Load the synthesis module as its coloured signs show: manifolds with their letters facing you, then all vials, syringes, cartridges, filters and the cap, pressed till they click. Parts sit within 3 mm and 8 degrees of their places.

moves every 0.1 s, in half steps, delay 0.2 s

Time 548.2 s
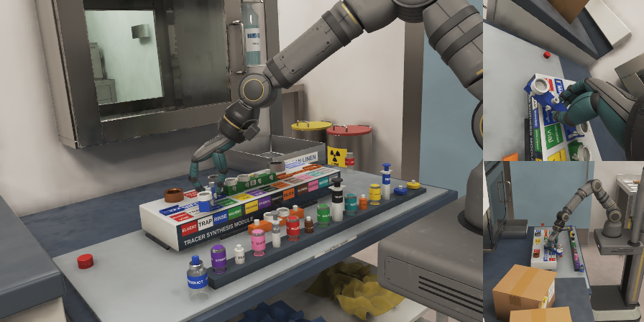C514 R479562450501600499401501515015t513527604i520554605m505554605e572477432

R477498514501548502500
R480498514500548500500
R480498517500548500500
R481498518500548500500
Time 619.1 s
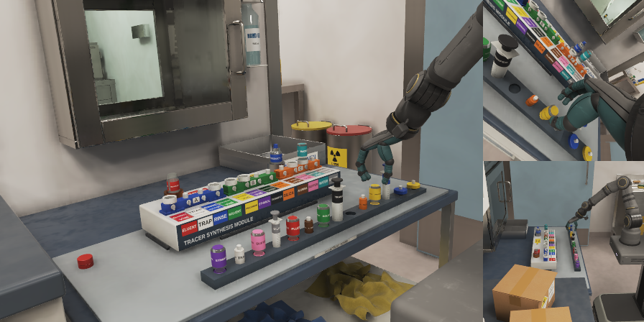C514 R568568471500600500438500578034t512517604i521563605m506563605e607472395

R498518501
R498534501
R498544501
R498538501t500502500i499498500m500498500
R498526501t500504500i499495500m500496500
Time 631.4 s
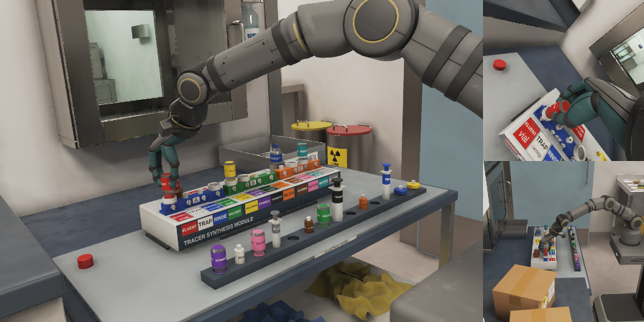C514 R459557449501600500425500567016t512524604i520553605m505553605e547492396

R502534499t501519494m500490496
R502534499t502522492i498491497m499489495
Rt502524491i498490497m500488495
Rt503525490i498489497m500487495
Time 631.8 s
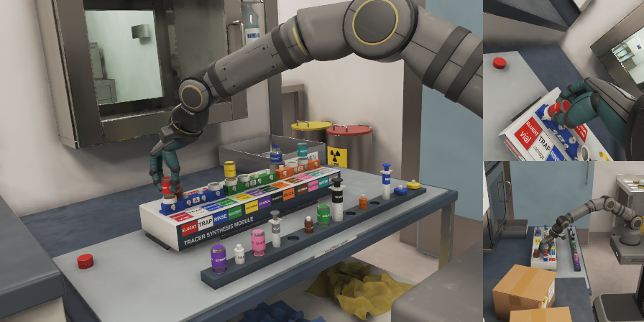C514 R459559449500600501426499567016t512524604i520553605m505553605e547492396

R501520502
hold
R501518502t502519493i498492497m500490496
R501508502t501507498i499497499m500497499
R501498502t500499500i500501500m500501500
R501494502t500499500i500501500m500501500
Rt500499500i500502500m500502500
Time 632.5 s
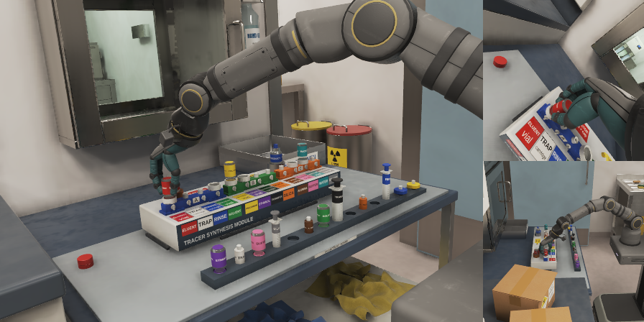C514 R459560449500600501425499567016t512524604i521552605m505553605e546493396

Rt500499500i500502500m500502500
R503496500t500495500i500506500m500506500
R503484500t500493500i500507500m500507500
R503470500t500495500
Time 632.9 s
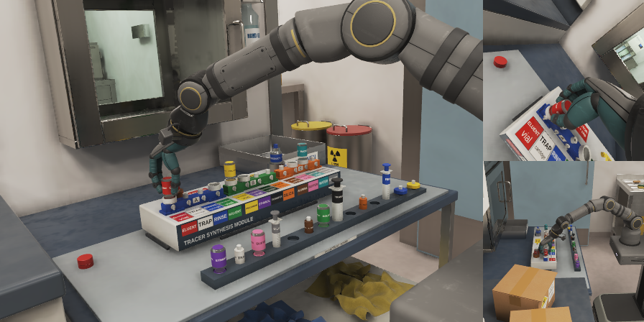C514 R459560449501600500426500567021t512521604i521555605m505556605e546493396

R503452497i499503500
R505444493
R515454474498504501500
R529472453498506501500i500501500
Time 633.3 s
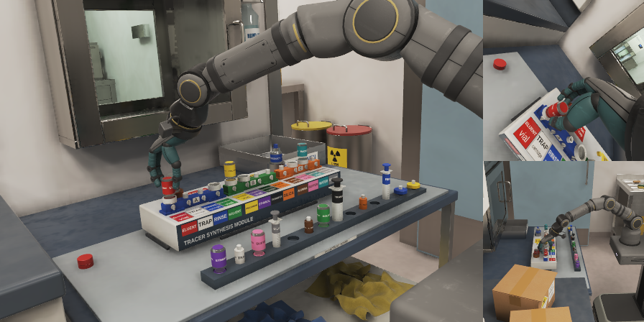C514 R459556449501600500425500567034t512516604i521561605m505562605e547491395

R545490426500508500500
R557496409500510500500
R564508398499512498500
R564520395499514498500
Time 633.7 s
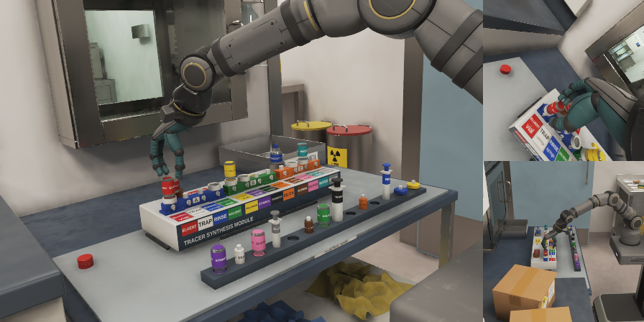C514 R463550442500600500427500569034t512516604i520562605m505563605e552483390

R562542399499512498500
R557558406499512498500
R554572411499510498500
R549572418499510498500
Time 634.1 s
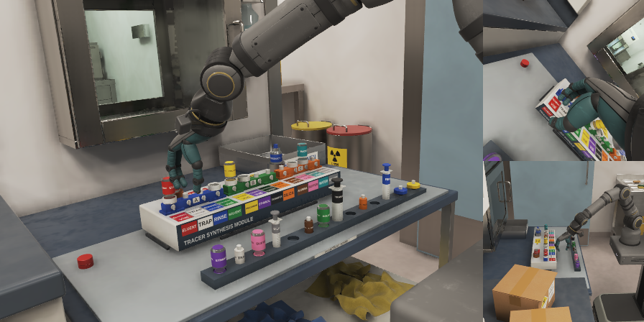C514 R474553424500600500433500574035t512515604i520563605m505563605e559473377

R540562433500508500500
R530544452
R520526473500504500500
R508514488
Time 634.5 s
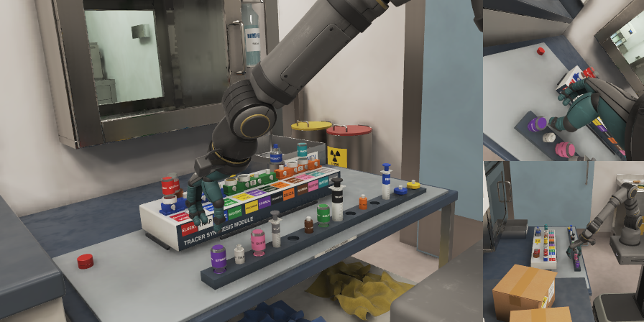C514 R483565410500600500437500578035t512515604i520563605m505563605e560471368

hold
hold
hold
hold
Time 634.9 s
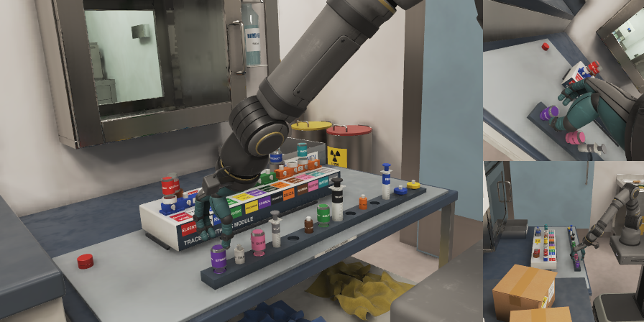C514 R485568406500600500438500579035t512515604i520563605m505563605e560471366

R500516503e491504508
R500532503e478512502
R500544503
R500540503t501502500i500498500m500498500
R501526502t501505500i500496500m500495500
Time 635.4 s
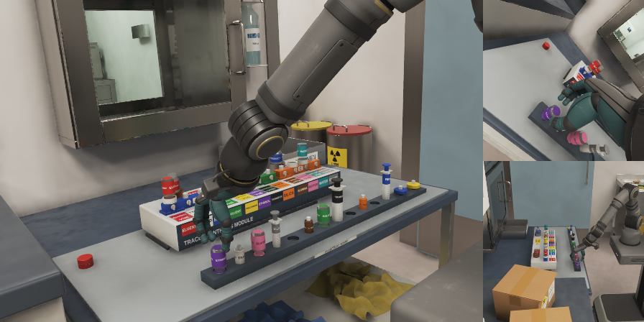C514 R485570406500600500438500579035t512515604i520563605m505563605e558472367

R501514502
Rt500504500i500496500m500495500
Rt500503500i500496500m500495500
Rt500503500m500495500
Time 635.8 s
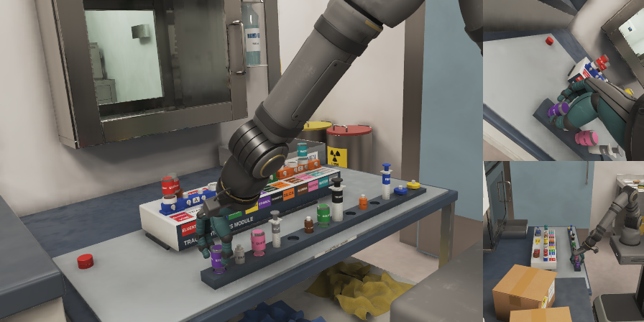C514 R485576406500600500438500579028t513519604i520559605m505559605e554474365

Rt500503500i500496500m500495500
Rt500499500m501500500
R500496503i500496500
R500488503i500496500
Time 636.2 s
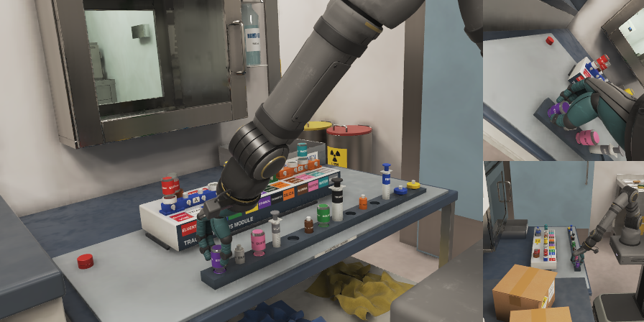C514 R485576406500600500438500579021t513521604i520555605m505554606e554474365

R498476507i500496500
R490458526i500496500
R484440550t500505499i500500499m499498499
R487428578t501510498i499499499m499496498
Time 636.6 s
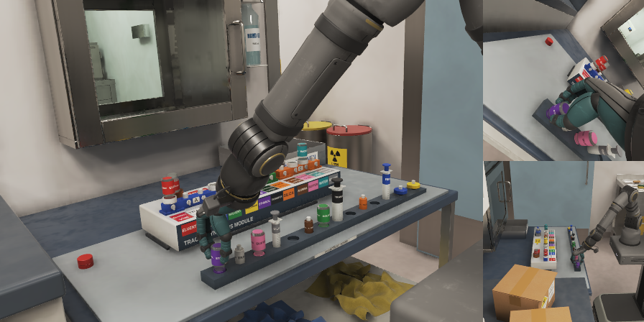C514 R485575407500600500438500579021t513520604i520551605m506555605e555473366

R499426599t501509498
R517428611i499497499
R530432615t500508499i499495499m500496499
R542442616t500510498m500495499
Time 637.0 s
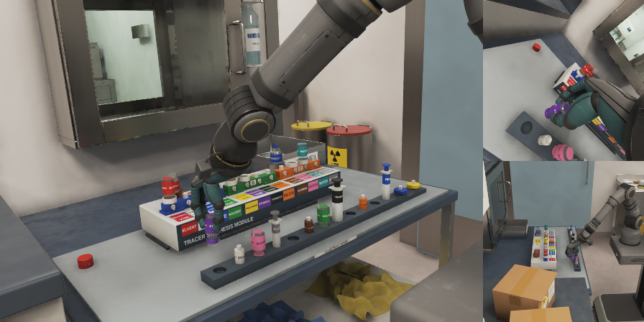C514 R482564417500600500438500579018t513522604i520552605m505554605e559472373

R551456618
R555474620t500511497i499494498m500494498
R557488622
R552496626
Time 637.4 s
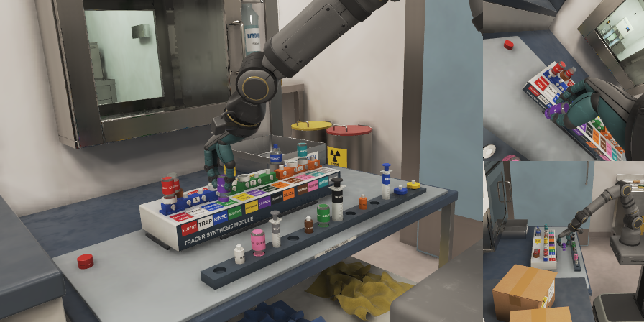C514 R488553437500600500438500579017t513522604i520551605m505554605e565470381

R545500626
R528500628
R511500620
R495500598
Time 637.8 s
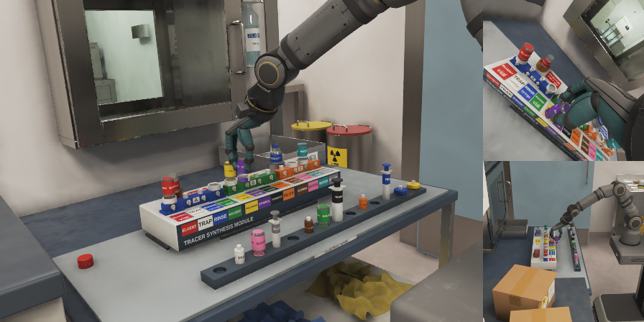C514 R497552458500600499438501579017t512523604i519551605m505553605e568473391

R487500566t501512497i499494498m500493497
R487506534t501514496i499493498m500492497
R492512512t501511498i500495499m500494498
R497514503
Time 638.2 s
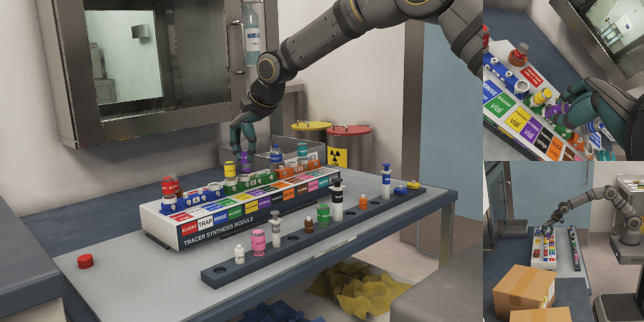C514 R497552476501600499438501579017t512523604i519551605m505553605e566482402

Rt501511497i499495498
hold
R501500502
hold
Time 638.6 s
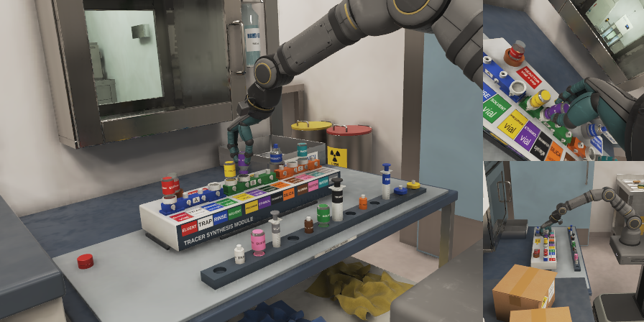C514 R496554478500600500438501579017t513522605i520550605m506553605e565484404

hold
hold
R497502497511500494500t501513496i499494498m499493497
R495504497518500490500t502517495i499492497m499491496
R495506497518500490500
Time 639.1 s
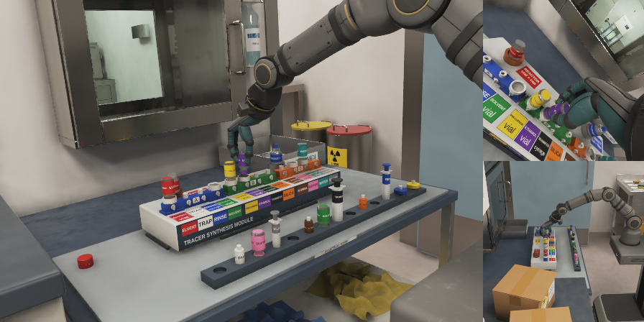C514 R496554478500600500438500579017t513522604i520550605m506553605e565484404

R499508498t502518495m500490497
R500512500
R503516500
R500522500m499490496
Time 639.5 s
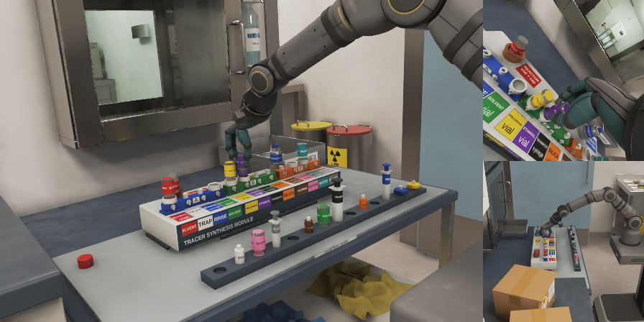C514 R495555478505600508438496579016t513523604i520550605m505553605e562483401

R502530499t501519494i498491497m499490495
R500538497t502521493i498490497m499488495
R503534500t502519494i498492498m499490496
R503534500t502522493i498491497
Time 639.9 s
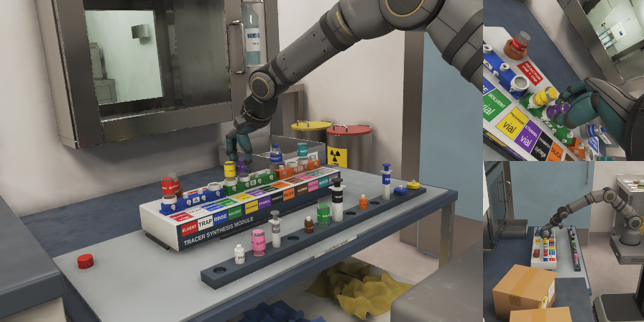C514 R495558478505599509438496578016t513523604i520550605m505552605e561483401

Rt503523492i498490496m500487495
Rt503524491m500486494
hold
hold
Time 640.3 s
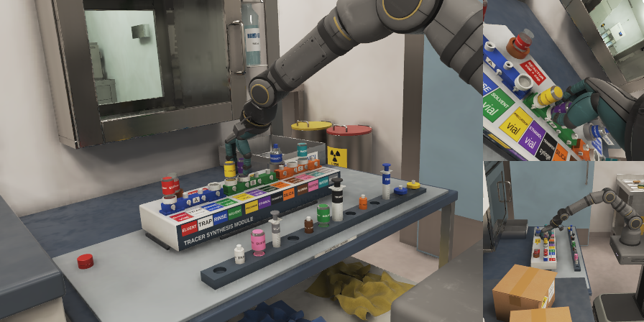C514 R495560477504599509438495578014t513524604i520548604m505553605e560484401

R505508503t501512496i499495498m500493497
R505498503t500499500i500499500m500499500
R505496503i500501500m500501500
R504496502t500499500i500501500m500501500
Rt500498500i499502500m500502500
R503494503t500497500i499502500m500502500
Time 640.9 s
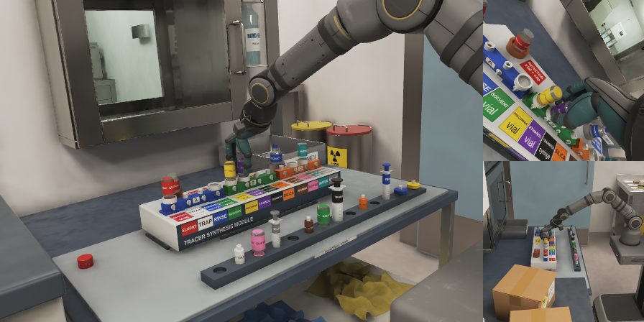C514 R495560477505599509438496578017t513522604i520549605m505555605e560484401

R503484503t500493500i500511500m500507500
R501468502t500495501i500513500
R503450497i500510500
R508442494498496501500t500499500i500503500
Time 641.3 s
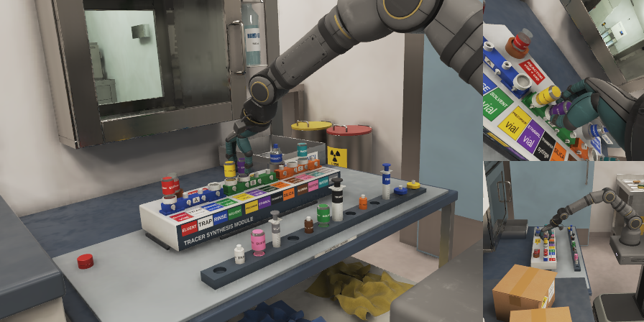C514 R496559478505600508438497579025t513519604i520554605m505558605e561484401

R525454480498490501500
R546472465497482503500
R569488445496474501500i500499500
R586498431494468502500
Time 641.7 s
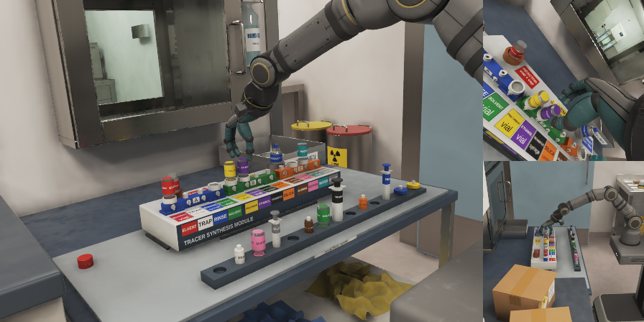C514 R497551477505600508437497577035t513516604i520563605m505563605e564480399

R595510424493464501500
R596522421493464501500
R592542423493464501500
R588560427493466501500
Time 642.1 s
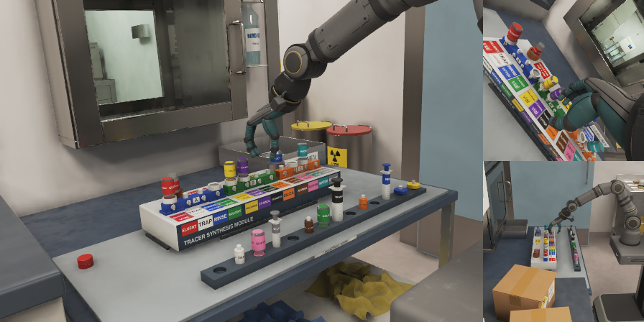C514 R510550466502600506424497565034t513516604i520563605m505563605e578472394

R584572433492468499500e585506512
R578574438492470499500e585516521
R562560449493474501500e573518520
R545544463496482501500
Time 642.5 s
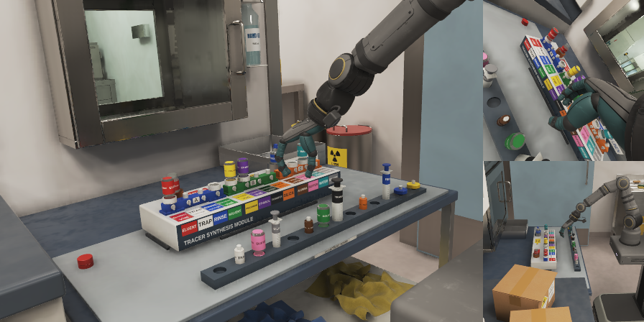C514 R525559453501600503413499549034t513516604i520563605m505563605e593469392

R525526480496490501500
R511514491497496500500
hold
hold
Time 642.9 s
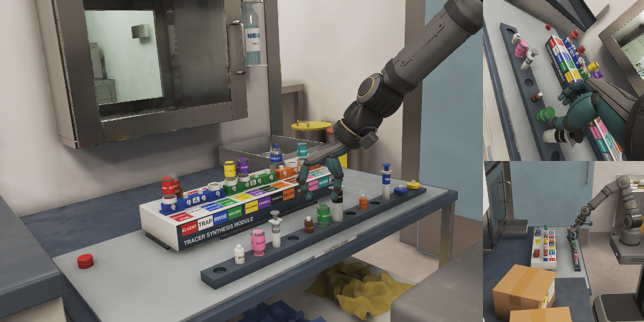C514 R534567446500600500407500538034t513516604i520563605m505563605e603472395

hold
R498516501
R497532500
R497544500
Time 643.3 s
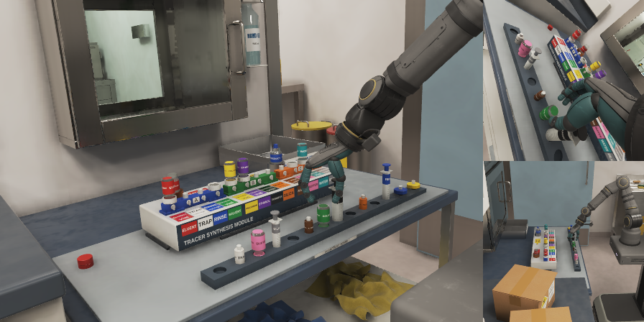C514 R535568445500600500407500537034t513516604i520563605m505563605e604472396

R499540498t500502500i500498500m500497500
R500528500t500504500i500495500m500495500
Rt500504500m500495500
Rt500504500i500495500m500495500
